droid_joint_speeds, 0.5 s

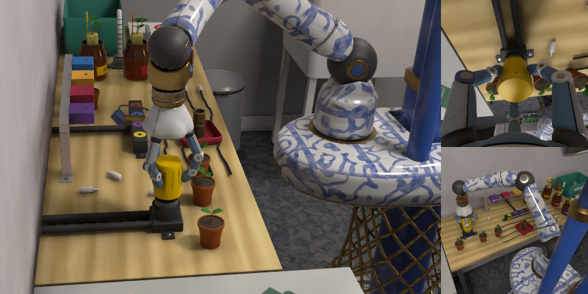R joints 8 51 63 83 -46 74 -168, 517 257 110, 0 0 -100, -67 -74 0, 46, tips 0 -30 145, 28 16 145, -27 16 145. Torso joints 466. Camera 691 1384 761, -21 -86 -46, -98 21 5

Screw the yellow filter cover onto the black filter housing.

[0.00, 0.02, -0.02, 0.00, -0.01, -0.02, 0.01, 0.78, 0.000, 0.000, 0.000, 0.000, 0.000, 0.000, 0.000, 0.000, 0.000, 0.000]
